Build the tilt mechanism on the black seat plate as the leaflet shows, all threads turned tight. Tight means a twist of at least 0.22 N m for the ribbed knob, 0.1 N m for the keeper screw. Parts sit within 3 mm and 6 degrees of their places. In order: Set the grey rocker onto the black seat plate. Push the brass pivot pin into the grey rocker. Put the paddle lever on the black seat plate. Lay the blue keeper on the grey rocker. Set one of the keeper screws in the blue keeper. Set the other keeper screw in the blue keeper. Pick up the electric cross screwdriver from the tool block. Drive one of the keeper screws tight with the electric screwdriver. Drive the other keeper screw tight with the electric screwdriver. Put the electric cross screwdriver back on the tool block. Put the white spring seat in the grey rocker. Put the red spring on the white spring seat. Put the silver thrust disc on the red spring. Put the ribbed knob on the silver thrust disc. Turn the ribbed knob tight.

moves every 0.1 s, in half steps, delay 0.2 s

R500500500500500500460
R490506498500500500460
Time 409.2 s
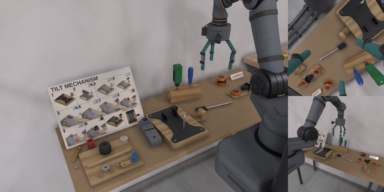C531 R578621510500600500412500453128e590533454

R474514495500500500460
R447526487500500500460
R420538481500500500460
R402548476500500500460
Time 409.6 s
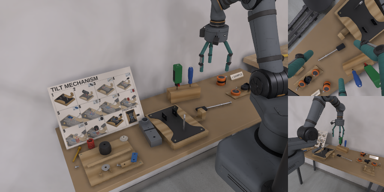C531 R574623510500600500411500454114e589533454

R396552476500500500460
R396552476500498500465
R398550477
R398550477
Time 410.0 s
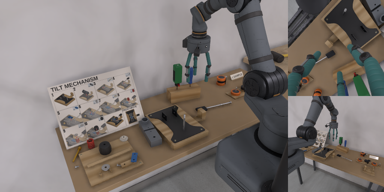C531 R553633505500600500411500454078e577535455

R398550477
R396550476
R396550476
R395550478
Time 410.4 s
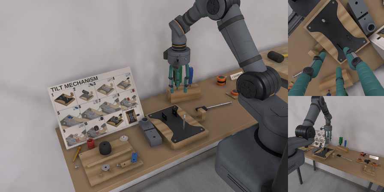C531 R531644500501600499412500453057e562540457

R396552476
R398550477
R400550477
R416542484
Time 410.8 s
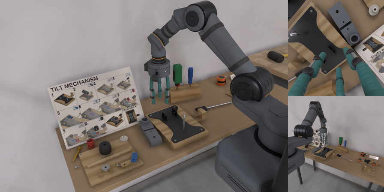C531 R508656494501600499412500453057e544549458

R442528489
R468514494
hold
hold
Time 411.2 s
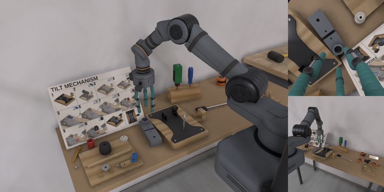C531 R492664491501600500412501453057e531559457

R499500502
hold
hold
hold
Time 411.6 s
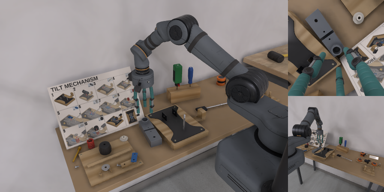C531 R492664491500600500412500453057e530560457

R501510498
R499522497
R497534497
R497542497
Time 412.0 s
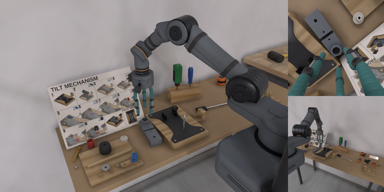C531 R492665490500600500412500453057e530560457

R499548497
R500552500502500501500
R499544502
R500532500
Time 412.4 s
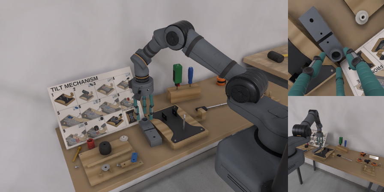C531 R491675490500600500412500453057e527565458

R500516500
hold
hold
hold
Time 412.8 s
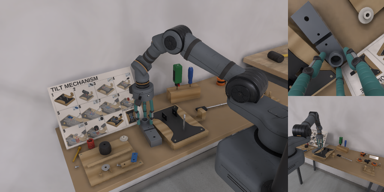C531 R491681490500600501412500453057e526569459

hold
R500500500500500500469
hold
hold
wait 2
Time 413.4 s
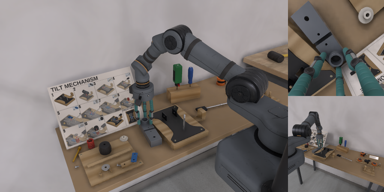C531 R491681490500600501412500453050e526569459

hold
hold
hold
hold
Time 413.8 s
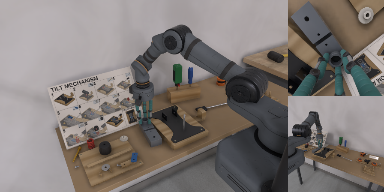C531 R491681490500600501412500453037e526569459

hold
R500476500
R500448500
R500412500500496500500
R506388500499494497500
R522382504497492497500
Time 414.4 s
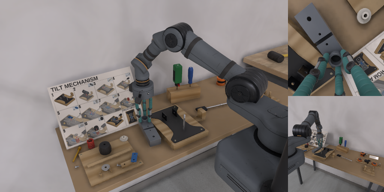C531 R491676490499600501412500453037e527565458

R543398510496492499500
R577430522498492499500
R580462521499494497500
R546484513
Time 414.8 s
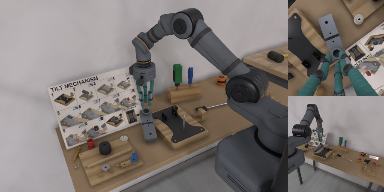C531 R495653491499600502415500448026e535552454

hold
hold
R491512490500504500540
R484528481500510500540
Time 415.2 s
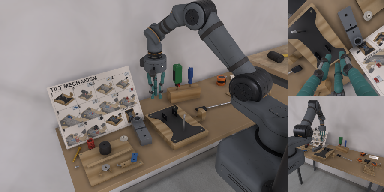C531 R506648494500600501416501446026e543547455

R465550463498516499540
R446568450498522499540
R442576444498526499540
R446574446500524500540
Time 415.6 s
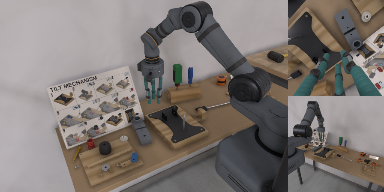C531 R502654490500600500413500452040e538550454

R458556457500518500540
R472536472500512500500
R487516489
hold
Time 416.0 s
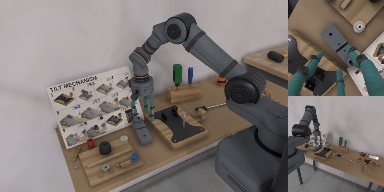C531 R490669479501600499406501467076e526558451

R502500501
hold
R500502500
R501510498500502500500
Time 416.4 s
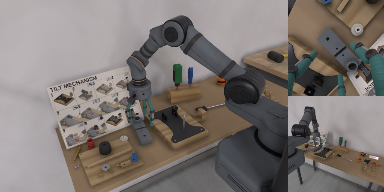C531 R489671477501600499405501469098e525559451

R503522499501502503500
R503534499
R503542499
R501550498502500501500
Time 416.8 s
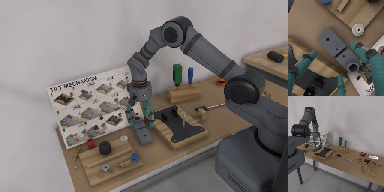C531 R489673477501600500405501470098e524560451

R498554499
R498544499
R499530502
R501514503
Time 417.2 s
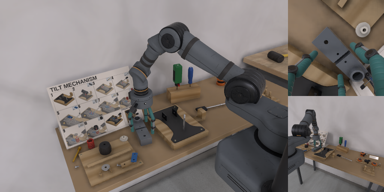C531 R489684477500600500405500470098e522566453

R500504500
hold
R500500500
hold
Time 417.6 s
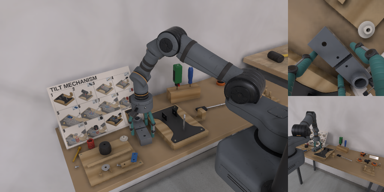C531 R489688477500600501405500470098e521569454

R500500500500500500470
R500500500
hold
hold
hold
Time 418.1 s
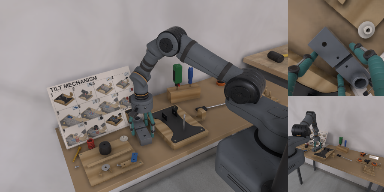C531 R489688477500600501405500470090e521569454

hold
hold
hold
hold
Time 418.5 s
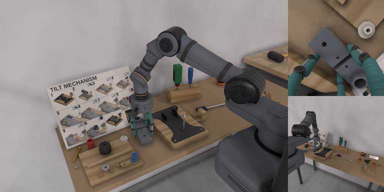C531 R489688477500600501405500470080e521569454

hold
R500478500
R500452500
R497414501502496501500
R504388500500494500500
R519386501499492502500
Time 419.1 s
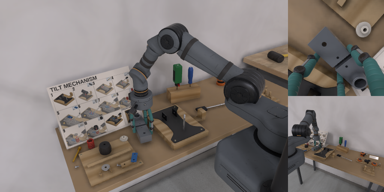C531 R489682477500600500405500470080e522566453

R540404506500492500500
R572430512500492500500
R600450518500490500500
R616462520498490499500
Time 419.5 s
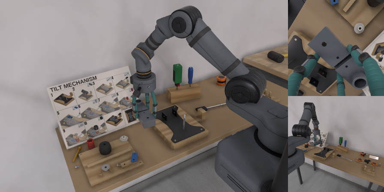C531 R495660478500600501407500464080e531551449

R618464521498492499500
R618466521500492500500
R613472519500492500500
R581500513
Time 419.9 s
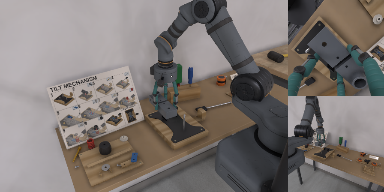C531 R520652482499600501410500457080e549540449

R542526507499498497500
R514524503499498497500
hold
hold
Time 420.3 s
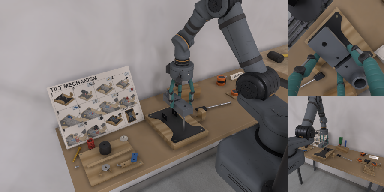C531 R534654484500600500411500454080e560537451

hold
hold
hold
R498498499
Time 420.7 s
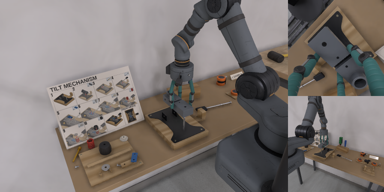C531 R535654485500600500411500454080e560538452

hold
R500496500501500503500
hold
R500496500
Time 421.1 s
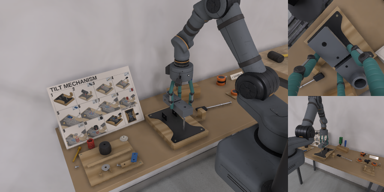C531 R534655485500600500411500454080e560538452

hold
R500502500
R502512501
R502528501500500500500
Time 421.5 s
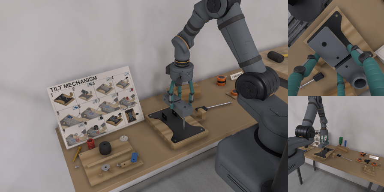C531 R534655485499600501411500454080e560538452

R502548501
R500562500
R500562500
R500552500
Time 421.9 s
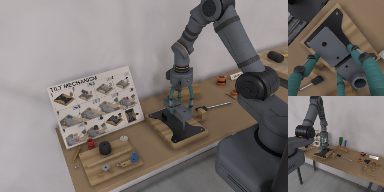C531 R534663485500600500411500454080e558541456

R501546498
R500536500
R500528500
R500516500
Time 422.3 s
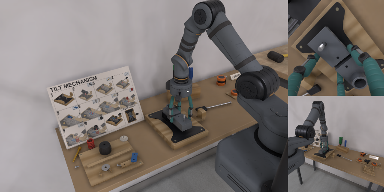C531 R534676485500600500411500454080e552549462

R501504498
hold
hold
hold
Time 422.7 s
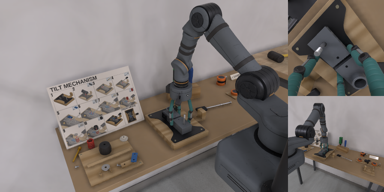C531 R534679485499600501411500454080e551552464

hold
hold
hold
R502494501
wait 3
R501500498500500500515
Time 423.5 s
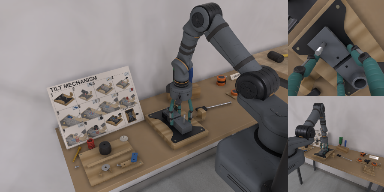C531 R535679485500600500411500454080e551552464

hold
hold
hold
hold
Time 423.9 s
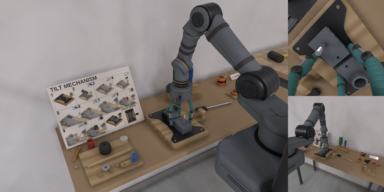C531 R535679485500600500411500454090e551552464

hold
R500480500
R502460494
R520454465
